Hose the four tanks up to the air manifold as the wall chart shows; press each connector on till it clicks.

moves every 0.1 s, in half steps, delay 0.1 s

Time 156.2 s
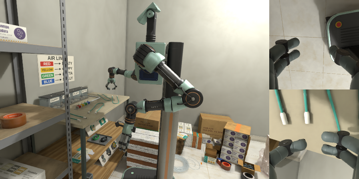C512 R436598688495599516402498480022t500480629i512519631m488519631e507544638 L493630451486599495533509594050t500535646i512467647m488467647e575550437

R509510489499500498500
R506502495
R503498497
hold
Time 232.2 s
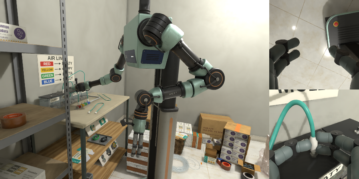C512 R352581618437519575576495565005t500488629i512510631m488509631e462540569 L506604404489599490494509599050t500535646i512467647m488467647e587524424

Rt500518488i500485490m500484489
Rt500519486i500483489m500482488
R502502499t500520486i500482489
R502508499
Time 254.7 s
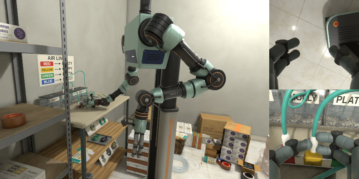C512 R384607584404511524523490597004t500489629i512510630m488509631e496546569 L507604403489599490493509599050t500535646i512467647m488467647e587524424

R500518500
R500512500
R500506500
R500502500
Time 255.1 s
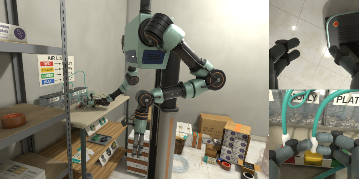C512 R384607584404512524523490597004t500489629i512510630m488509631e497545569 L506605403489599490493509599050t500535646i512467647m488467647e587524424

hold
hold
hold
R500498500
R500496500
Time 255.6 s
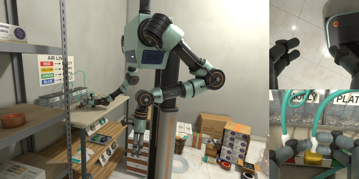C512 R384607584404513524523491597004t500489629i512510630m488509631e497545570 L506604404489599490493509599050t500535646i512467647m488467647e587524424

Rt500519486i500484490m500482488
Rt500518487i500485491m500482489
Rt500512491i500490494m500489492
Rt500501497i500501498m500500497
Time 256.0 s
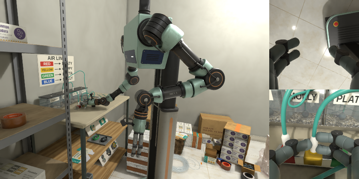C512 R384607584404513524523491597004t500489630i512510630m488509631e498545570 L506604404489599490493509599050t500535646i512467647m488467647e587524424

Rt500492501i500508500m500509499
Rt500491501i500509500m500510499
Rt500491501i500508501m500510500
R502500499i500504501m500507501
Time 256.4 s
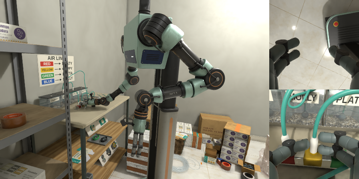C512 R384607584404513524523491597015t500483630i512516630m488514630e498545570 L506604404489599490494509599050t500535646i512467647m488467647e587524424

Ri500501500m500506502
hold
Rm500504502
Rt500500499
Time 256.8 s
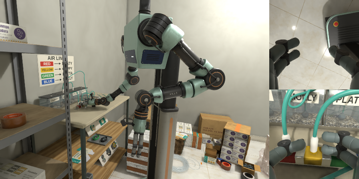C512 R384607584404513525523491597024t500478629i512519630m488519630e498545570 L506604404489599490494509599050t500535646i512467647m488467647e587524424

Rt500501500
hold
R502500499
R522498495
R548498489500498500500t500501500m500501500
R577496483493490495500m500498499
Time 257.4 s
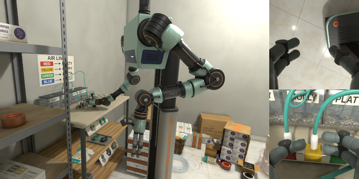C512 R387607583404513524523491597024t500479629i512519630m488522631e500544570 L506604404489599490493509599050t500535646i512467647m488467647e587524424

R590492477487480490500
R562488469478468480500
R524486457470458468500
R488486445468458462500m500499500
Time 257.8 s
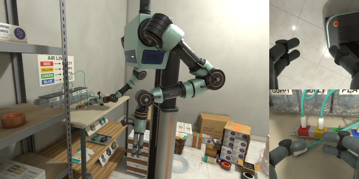C512 R402605576404526504505502600023t500480629i512519630m488520630e512535580 L506604404489599490493509599050t500535646i512467647m488467647e587524424

R470486434470462458500
R467486433476470455500
R474484438481476459500
R485482448486482465500
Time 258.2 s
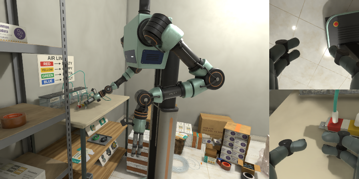C512 R397603562419553473484525595022t500480629i512519630m488519630e504522594 L506604404489599490493510599050t500535646i512467647m488467647e587524424

R491486468494490474500
R494488477498494478500
R495488478498496478500
R495484473497496474500
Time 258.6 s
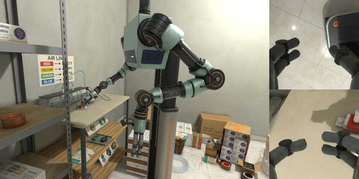C512 R395601555434566464483534592022t500480629i512519630m488519630e495518599 L506604404489599490494509599050t500535646i512467647m488467647e587524424

R497476466498496457500
R502466462501500445500
R510458468504510439500
R515452474507518440500
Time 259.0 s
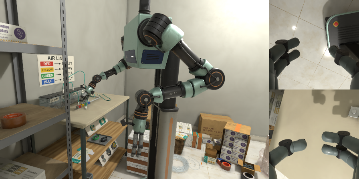C512 R396596548460584463495539592022t500480629i512519630m488519630e486514601 L506604404489599490493510599050t500535646i512467647m488467647e587524424

R519448479508528444500
R521448475507536447500
R514452467506544451500
R508458462505548456500
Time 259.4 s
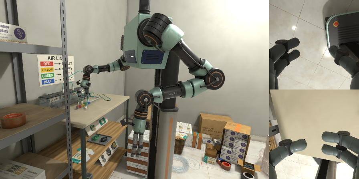C512 R400585543490596473532529590022t500480629i512519630m488519630e476518597 L506604404489599490494510599050t500535646i512467647m488467647e587524424

R502468462504542465500
R500478469502530475500
R501490483500516487500
R502496496500504497500
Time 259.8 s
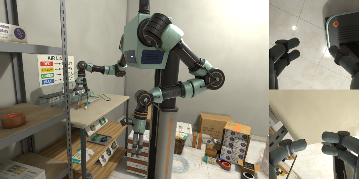C512 R401579536505597476561516578022t500480629i512519630m488519630e470531585 L506604403489599490494509599050t500535646i512467647m488467647e587524424

R502498499
hold
hold
B501501498
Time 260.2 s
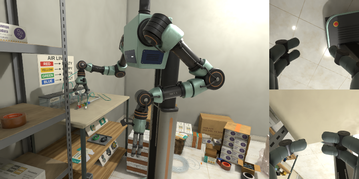C512 R401579536506597476561516577022t500480629i512519630m488519630e469532584 L506604404489599490493509599050t500535646i512467647m488467647e587524424

B505504486
B511509468
B516514453
B518516448
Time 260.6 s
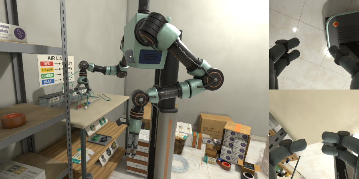C512 R403579541504597475566516573022t500480629i512519630m488519630e472532584 L499604402488599490500510600050t500535646i512467647m488467647e583524418

B517515451
B513511462
B507505479
hold
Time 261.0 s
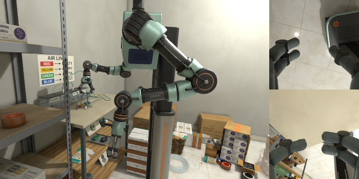C512 R406579548501597475575516564022t500480629i512519630m488519630e483532582 L483605397487599493513509599050t500535646i512467647m488467647e568524403

hold
hold
hold
hold
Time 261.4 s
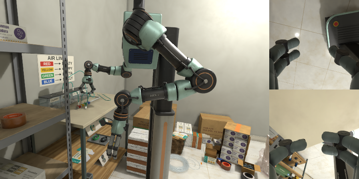C512 R408579550500597475575516564022t500480629i512519630m488519630e483532582 L484604399487599492513510599050t500535646i512467647m488467647e567524402

hold
hold
hold
R504492505493514495500
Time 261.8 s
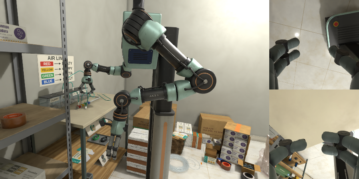C512 R407579549501597475575516564022t500480629i512519630m488519630e483532582 L484604398487599492513509599050t500535646i512467647m488467647e567524402

R506486508485530492500
R507482512480544485500
R506480513475554479500
R502480512474560478500
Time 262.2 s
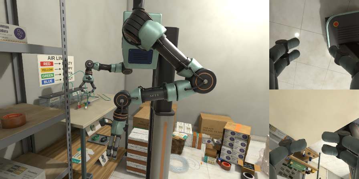C512 R408576551501593464590515540022t500480629i512519630m488519630e485525589 L484604398487599492513509599050t500535646i512467647m488467647e567524402

R501484507474560478500
R497488503474560478500
R494492500474560478500
R492496499474560478500
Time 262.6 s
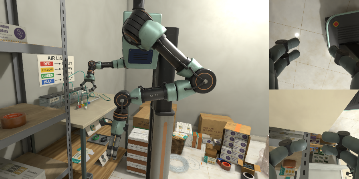C512 R407573552495584446600501493022t500480629i512519630m488519630e487513597 L484604399487599492513509599050t500535646i512467647m488467647e567524402

R489500499472558479500
R487506497471558478500
R486508496471558478500
R485510497471558478500
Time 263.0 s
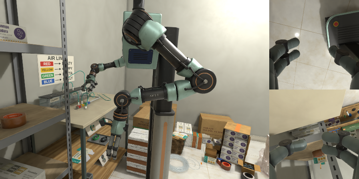C512 R404574552481573434585478452022t500480629i512519630m488519630e490507600 L484604399487599492513509599050t500535646i512467647m488467647e567524402

R484510500469558479500
R486510502470558480500
R486510502469558479500
R485510504469556479500
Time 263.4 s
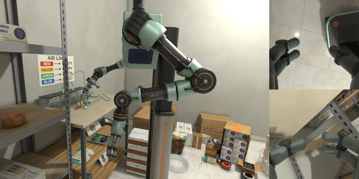C512 R400576552462562431552453429022t500480629i512519630m488519630e493506600 L484604399487599492513509599050t500535646i512467647m488467647e567524402

R485510507468556480500
R486510509465556480500
R486510512465556480500
R486510514465558480500
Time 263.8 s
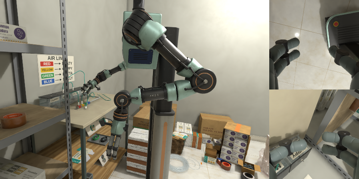C512 R396579554442552437511429431022t500480629i512519630m488519630e498508600 L484604399487599492513509599050t500535646i512467647m488467647e567524402

R489508515465556480500
R490508516466554481500
R491508518465554483500
R494508518462554482500
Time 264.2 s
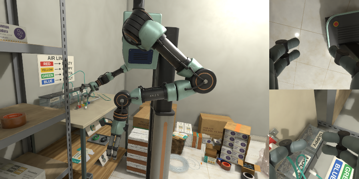C512 R393581559426547452474414456022t500480629i512519630m488519630e502510598 L484604399487599492513509599050t500535646i512467647m488467647e567524402

R494510521462554482500
R497506515474540488500
R499504508484524493500
R498504504486518493500
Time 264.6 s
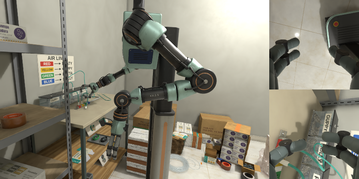C512 R392583563417546468455412490022t500480629i512519630m488519630e506513596 L484604399487599492513509599050t500535646i512467647m488467647e567524402

R497504505486518493500
R498502504488518495500
R500500506485520494500
R500502513475534492500e508508494
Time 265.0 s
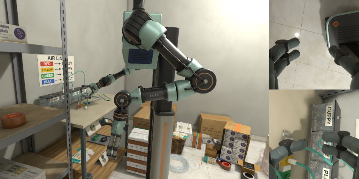C512 R392584565415547475450414506022t500480629i512519630m488519630e507515595 L484604399487599492513509599050t500535646i512467647m488467647e567524402

R503508519466548487500e510512494
R501508520457556484500
R503508519457556484500
R504512515459554485500
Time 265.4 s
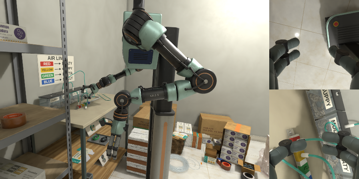C512 R392586569415551492451426546022t500480629i512519630m488519630e509517593 L484604399487599492513509599050t500535646i512467647m488467647e567524402

R505512512459554485500
R503512510459554485500
R504512507459554485500
R505512506459554485500
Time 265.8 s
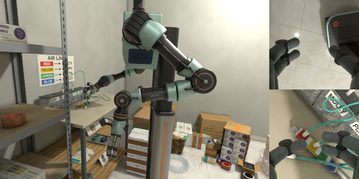C512 R393589573421561508471452583022t500480629i512519630m488519630e510522589 L484604398487599492513509599050t500535646i512467647m488467647e567524402

R504512505462552485500
R504512502463554484500
R503512500462554482500
R503514500463554481500
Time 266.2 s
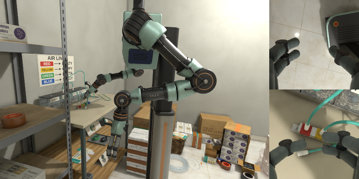C512 R395592574435574518506481598022t500480629i512519630m488519630e507528585 L484604398487599492513509599050t500535646i512467647m488467647e567524402

R504516499465556480500
R504514499465556480500
R504516499466556479500
R502518499469558476500
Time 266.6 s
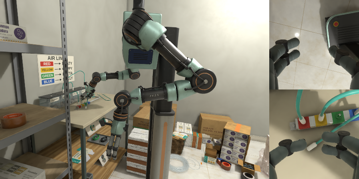C512 R396596574455587519546504589022t500480629i512519630m488519630e500534581 L484604398487599492513509599050t500535646i512467647m488467647e567524402

R502520499472558473500
R502522499476556471500
R502524499478552471500
R499522498485542476500
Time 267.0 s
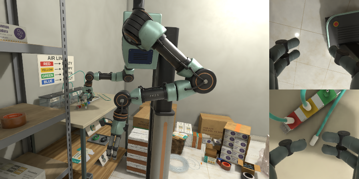C512 R397602574482597514580507560022t500480629i512519630m488519630e488540574 L484604398487599492513509599050t500535646i512467647m488467647e567524402

R499516498493530482500
R500506500497516490500
hold
hold
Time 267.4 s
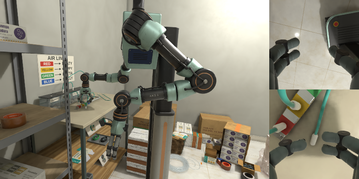C512 R397605574495599510590500543022t500480629i512519630m488519630e479542569 L484604398487599492513509599050t500535646i512467647m488467647e567524402

R502498499
hold
hold
R504510492501500502500
R505524488504500502500
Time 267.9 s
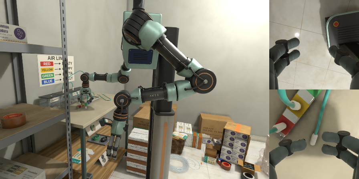C512 R397605574495599510590500543022t500480629i512519630m488519630e479542569 L484604398487599492513509599050t500535646i512467647m488467647e567524402

R507530489
R506530492
R503528495501502502500
R502522499
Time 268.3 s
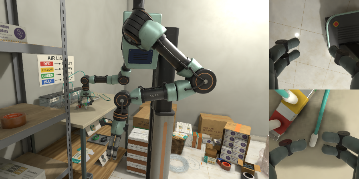C512 R398611571494599512590500543022t500480629i512519630m488519630e480544565 L484604398487599492513509599050t500535646i512467647m488467647e567524402

R500516497
R502512499
hold
hold
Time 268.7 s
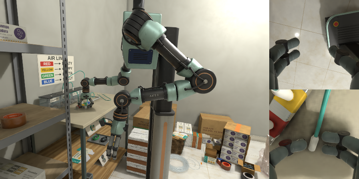C512 R398616571494599512591500542022t500480629i512519630m488519630e480545563 L484604398487599492513509599050t500535646i512467647m488467647e567524402

Rt500504500i500496500m500496500
Ri500495500m500495500
Rt500504500m500495500
Rt500503500i500495500m500495500
Rt500503500i500495500m500495500
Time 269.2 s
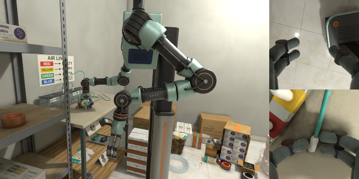C512 R398616571494599512591500542015t500484629i512515630m488515630e480545563 L484604398487599492513509599050t500535646i512467647m488467647e567524402

Rt500503500i500495500m500495500
Rt500501500i500495500m500495500
Rt500498500i500499500m500495500
Ri500501500m500495500
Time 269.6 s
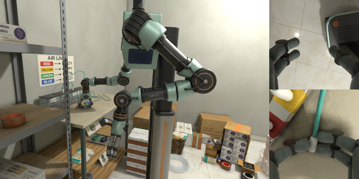C512 R398616571494599512591500542007t500486630i512511631m488509631e480545563 L484604398487599492513509599050t500535646i512467647m488467647e567524402

Rt500504498i500497498m500498499
Rt500513493i500490495m500493495
Rt500520487i500484490m500487490
Rt500522484i500483489m500483488
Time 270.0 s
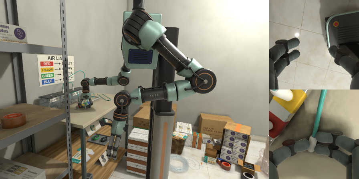C512 R398616571494599512591500542007t500485630i512510630m488508631e480545563 L484604398487599492513509599050t500535646i512467647m488467647e567524402

Ri500483489
hold
Rt500520485i500484490m500484489
Rt500522483i500482489m500482488
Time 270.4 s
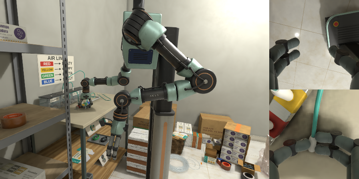C512 R398616571494599512591500542006t500486630i512509630m488508631e480545563 L484604398487599492513509599050t500535646i512467647m488467647e567524402

R500496500500496500500
R498474501495480504500
R495448504494462508500t500520486i500484490m500484490
R493432504495446512500t500518487i500485491m500485491
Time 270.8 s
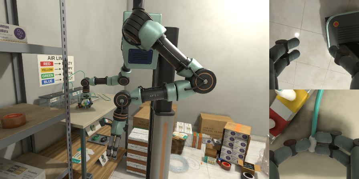C512 R398614571492599511588502548005t500486631i512509631m488508631e481545565 L484604398487599492513509599050t500535646i512467647m488467647e567524402

R488426502494438515500t500520486i500484490m500483490
R482426497497436518500t500522483i500482488m500482488
R475430492501436520500i500481487m500481487
R472434485502438524500t500523482
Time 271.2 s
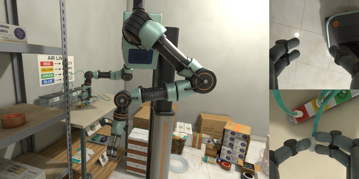C512 R394598572478598501558512581005t500486631i512509631m488508632e486536578 L484604399487599492513509599050t500535646i512467647m488467647e567524402

R466434479502438527500
R464436470503438529500
R463438463504442533500t500522484i500482489m500482488
R460438455501446538500t500518487i500485491m500484490
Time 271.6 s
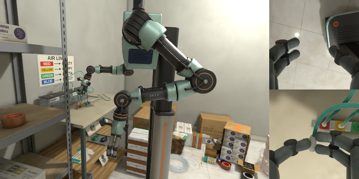C512 R387584567462592489512516598005t500487631i512509631m488508632e487527588 L484604399487599492513509599050t500535646i512467647m488467647e567524402

R458438447499448543500m500485491
R455440441499454548500
R456442435495458554500
R459450438491470557500t500519487i500484490m500484490
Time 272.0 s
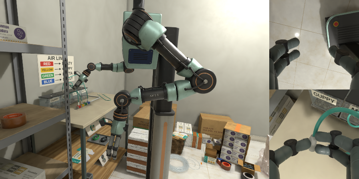C512 R377570555442576471469512594005t500487631i512509632m488508632e488522591 L484604399487599492513509599050t500535646i512467647m488467647e567524402

R458458444487480563500t500520485m500483489
R462476461489498559500t500521484i500482488m500482488
R465492477489512556500t500523482i500480487m500480487
R471512493491526549500
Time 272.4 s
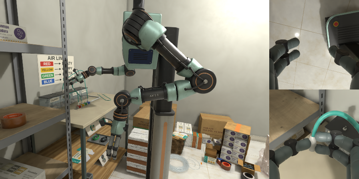C512 R367561544420543457453500588005t500487631i512509632m488508632e491530585 L484604399487599492513509599050t500535646i512467647m488467647e567524402

R474526509495536538500
R476532515498540528500m500480486
R479530515498538520500
R484522509500528513500
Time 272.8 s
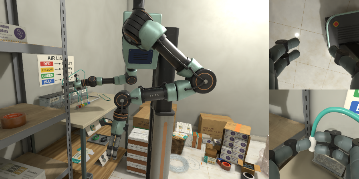C512 R360565545404515477476493597005t500486632i512509632m488508632e495545566 L484604398487599492513509599050t500535646i512467647m488467647e567524402

R488512505502516506500
R491510505501512502500
R492508506500512500500
R491506505502512499500
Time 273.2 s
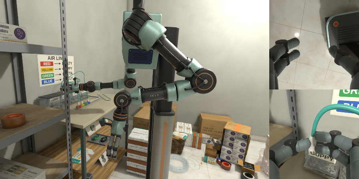C512 R357569547401508493492492599005t500486632i512509632m488508632e493549557 L484604398487599492513509599050t500535646i512467647m488467647e567524402

R490508503502514499500
R487506503502516499500
R465508508504526499500
R442516515506536498500
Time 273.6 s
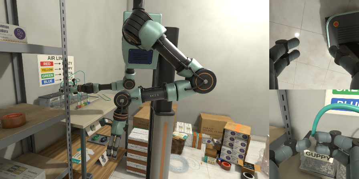C512 R355571549400507503502492600005t500486632i512509632m488508632e491551551 L484604398487599492513509599050t500535646i512467647m488467647e567524402

R429516515506532495500
R426512515505526491500
R439510515504516489500
R452508514502508490500
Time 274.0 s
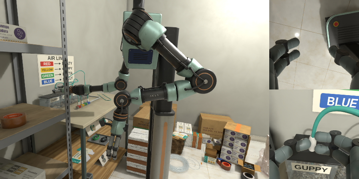C512 R340574553404510526525487596005t500486632i512509632m488508632e474552540 L484604398487599492513509599050t500535646i512467647m488467647e567524402

R468506511499504493500
R480502507499504496500
R490500503500502497500
hold
